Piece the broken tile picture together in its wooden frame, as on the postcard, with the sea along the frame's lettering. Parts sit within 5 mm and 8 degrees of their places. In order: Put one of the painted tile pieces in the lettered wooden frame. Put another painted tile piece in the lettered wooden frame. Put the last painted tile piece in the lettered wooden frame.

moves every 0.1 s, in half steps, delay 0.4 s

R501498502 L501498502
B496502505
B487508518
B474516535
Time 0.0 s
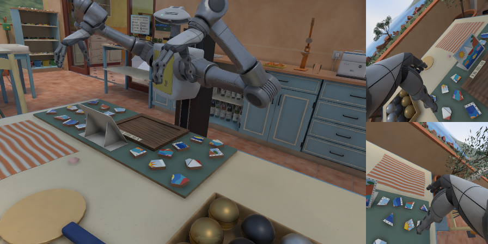C521 R385543510500600500417500444104t509490633i525612635m507613635r489613631e366500602 L495532430500600500583500556104t509510633i525388635m507387635r489387631e576543461

R512494503 B462523551
L512498503 B454527562
B450529568
B450529568
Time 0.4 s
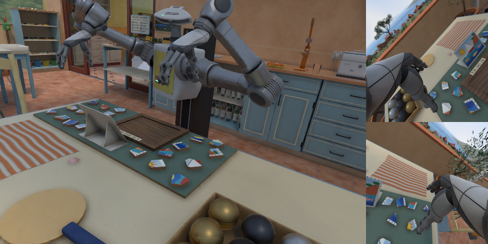C521 R395543505501600500420501440104t509490633i525612635m507613635r489613631e372500596 L508532430501600500580499560104t509510633i525388635m507387635r489387631e589543465

B454526562
B462522551
B473516536
B487508519
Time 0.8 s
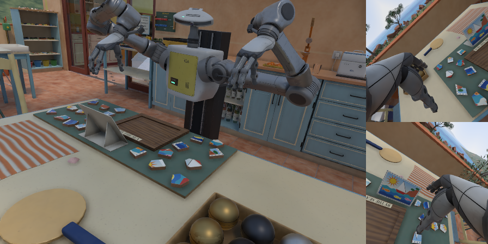C521 R444542488500600500434500425104t509490633i525612635m507613635r489613631e398500574 L570532438500600500566500575104t509510633i525388635m507387635r489387631e635543486

hold
hold
hold
hold
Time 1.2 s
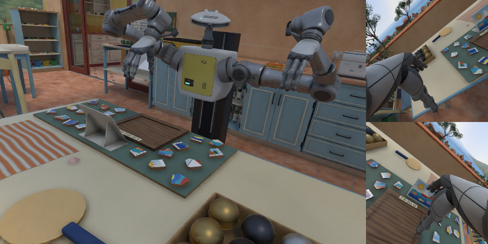C521 R465542485499600500441500419104t509490633i525612635m507613635r489613631e414500564 L595532446499600500559501581104t509510633i525388635m507387635r489387631e660543502

hold
hold
hold
hold
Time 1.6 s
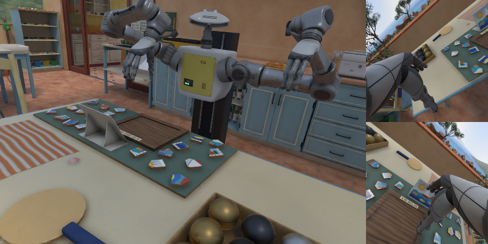C521 R464543484500600500441500419104t509490633i525612635m507613635r489613631e414500564 L594532446500600500559500581104t509510633i525388635m507387635r489387631e660543503

hold
hold
hold
Li498500500m499514500r500505501
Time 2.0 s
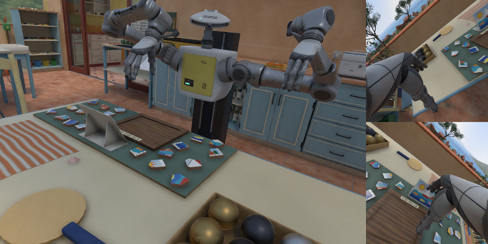C521 R464543484500600500441500419104t509490633i525612635m507613635r489613631e414500564 L594532446500600500559500581104t509510633i525388635m507387635r489387631e660543503

Li495500500m498542489r499529498
Li493500500m500559463r499563474
Li494500500m501545449r500560447
Lm502520460r505532450
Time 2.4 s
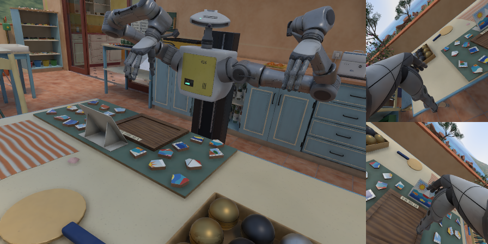C521 R464543484500600500441500419104t509490633i525612635m507613635r489613631e414500564 L594532446500600500559500581104t509510633i524388635m506391635r489388632e660543503

Lr502507472
Lr500502491
Lr500500494
hold
